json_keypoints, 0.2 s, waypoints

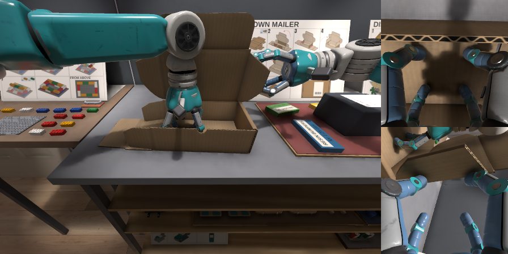R 534 -160 144, 20 96 -18, 78 -4 63, 67, tips 0 -38 122, 42 0 123, 0 42 123, -43 0 123. L 462 15 15, 1 -1 -100, -69 73 -1, 67, tips 0 40 123, 40 0 123, 0 -40 123, -40 0 123. Base. Head 0 36. Camera 162 0 240, 81 0 -58, 0 -100 0
{"right": {"points": [509.5, -275.7, 165.9, 499.8, -158.3, 116.5, 567.7, -162.2, 171.2], "thumb": [0.0, -38.3, 122.5], "index": [42.2, 0.0, 123.1], "middle": [0.0, 42.4, 123.0], "ring": [-42.5, 0.0, 123.1]}, "left": {"points": [460.9, 16.2, 135.1, 432.2, 47.0, 14.7, 491.8, -16.2, 15.6], "thumb": [0.0, 40.4, 123.2], "index": [40.1, 0.0, 123.0], "middle": [0.0, -39.9, 123.4], "ring": [-40.1, 0.0, 123.1]}, "base": [0.0, 0.0, 0.000], "head": [0.001, 0.620]}

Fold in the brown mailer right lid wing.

{"right": {"points": [510.8, -246.0, 165.9, 507.5, -129.2, 122.2, 560.0, -131.4, 165.5], "thumb": [0.0, -27.3, 123.5], "index": [30.2, 0.0, 123.1], "middle": [0.0, 30.4, 123.0], "ring": [-30.5, 0.0, 123.1]}, "left": {"points": [460.2, 19.2, 117.0, 429.5, 51.8, -3.0, 490.7, -13.1, -3.1], "thumb": [0.0, 40.6, 123.4], "index": [41.2, 0.0, 124.4], "middle": [0.0, -42.0, 123.9], "ring": [-42.1, 0.0, 124.8]}, "base": [0.2, 0.0, 0.000], "head": [0.013, 0.610]}
